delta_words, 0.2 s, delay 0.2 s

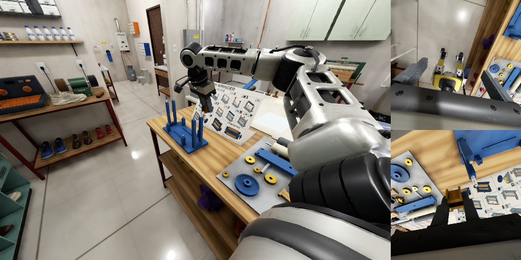R 51 235 513, 29 94 17, -53 1 85, 27. L -245 -39 180, 0 100 0, 77 0 64, 110. Base. Head -40 34. Camera 492, 0 56 83, 100 0 0

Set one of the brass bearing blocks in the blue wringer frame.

R left 42 up 6 away 27 ccw 5 close 2 L right 0
